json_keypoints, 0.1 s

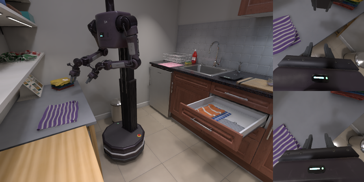R 323 -355 940, 26 -34 -90, -86 -51 -6, 42. L 237 -208 940, 37 -55 -75, -86 -51 -6, 39. Base. Camera 869 971 1356, -70 -60 -39, -65 76 -2
{"right": {"points": [292.4, -314.2, 1048.3, 350.0, -339.3, 941.5, 296.9, -370.5, 938.0]}, "left": {"points": [192.3, -141.9, 1030.3, 211.1, -222.6, 938.5, 262.3, -192.5, 941.9]}, "base": [0.0, 0.0, 0.000]}

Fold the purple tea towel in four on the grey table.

{"right": {"points": [293.4, -314.3, 1047.8, 350.9, -339.5, 941.0, 297.8, -370.7, 937.6]}, "left": {"points": [193.4, -142.0, 1029.9, 212.1, -222.8, 938.2, 263.3, -192.8, 941.4]}, "base": [18.4, -41.1, 0.122]}
